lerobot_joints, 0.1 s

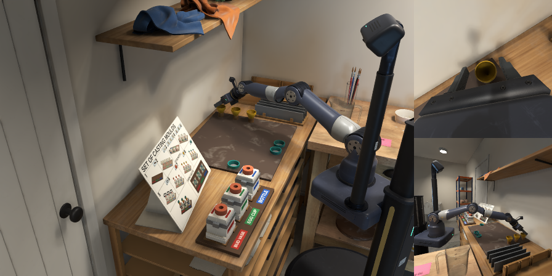R joints -5 78 19 10 33 -13, 906 101 94, 75 17 -64, 21 -98 -1, 72. Torso joints 511. Base. Camera -743 1324 1050, 72 -49 -50, -57 -82 -1
{"j1.pos": -5.3, "j2.pos": 78.1, "j3.pos": 19.3, "j4.pos": 10.3, "j5.pos": 32.8, "j6.pos": -12.7, "grip.pos": 65, "t1.pos": 511.0, "forward.pos": 0.0, "left.pos": 0.0, "turn_left.pos": 0.0}

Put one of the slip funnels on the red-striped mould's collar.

{"j1.pos": -5.3, "j2.pos": 79.3, "j3.pos": 19.9, "j4.pos": 10.7, "j5.pos": 31.1, "j6.pos": -13.4, "grip.pos": 65, "t1.pos": 511.1, "forward.pos": 0.0, "left.pos": 0.0, "turn_left.pos": 0.0}
